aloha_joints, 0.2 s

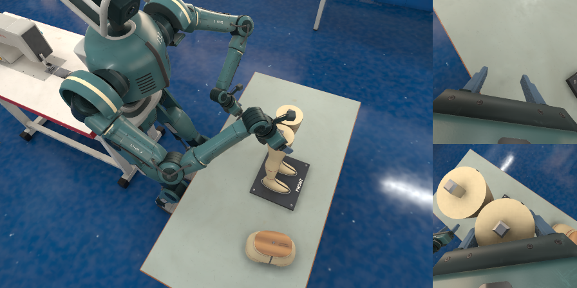R joints 53 4 -38 82 -139 89 -5, 576 26 359, 35 42 -84, 77 -64 0, 89. L joints 59 46 -125 114 -163 84 150, 315 297 81, 37 44 -82, 76 -65 0, 72. Torso joints 391. Base. Camera 662 -525 1175, -29 46 -84, 89 45 -6
[1.028, 0.805, -2.176, 1.985, -2.846, 1.464, 2.617, 0.65, 0.923, 0.065, -0.662, 1.438, -2.431, 1.547, -0.089, 0.81, 0.391, 0.000, 0.000, 0.000]

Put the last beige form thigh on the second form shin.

[1.028, 0.805, -2.176, 1.984, -2.846, 1.464, 2.617, 0.65, 0.924, 0.065, -0.662, 1.437, -2.431, 1.546, -0.090, 0.99, 0.391, 0.000, 0.000, 0.000]
